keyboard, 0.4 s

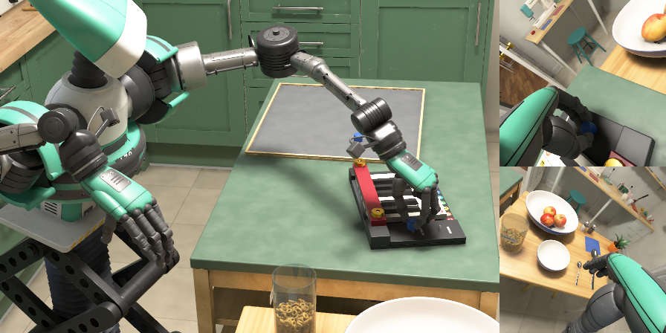R -207 696 1097, 1 100 0, 89 -1 -45, 96, tips 15 -12 123, 21 106 124, 4 106 125, -13 107 122, -28 104 102. L 287 865 1419, 0 100 0, -82 0 57, 13, tips 15 -32 124, 25 -61 126, 6 -60 125, -10 -43 56, -22 -42 51. Base. Camera 915, -2 46 89, 100 4 0

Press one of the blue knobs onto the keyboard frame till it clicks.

L> d1 f14 x13
